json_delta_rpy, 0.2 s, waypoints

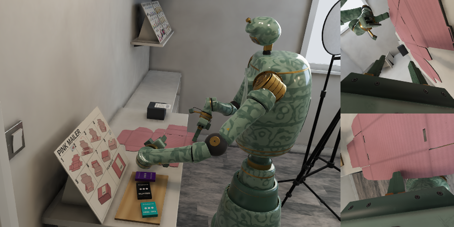R 355 2 827, 31 40 -86, 6 -91 -41, 0. L 511 207 888, -4 -99 -13, 72 6 -69, 64. Base. Camera 269 1468 1551, 14 -92 -37, -98 -18 7

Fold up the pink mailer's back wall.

{"right": {"position": {"x": 0.8, "y": -0.1, "z": -12.3}, "rotation": {"roll": 1.8, "pitch": -0.9, "yaw": -0.8}}, "left": {"position": {"x": 0.3, "y": 0.6, "z": -0.5}, "rotation": {"roll": 0.0, "pitch": 0.1, "yaw": 0.0}}}
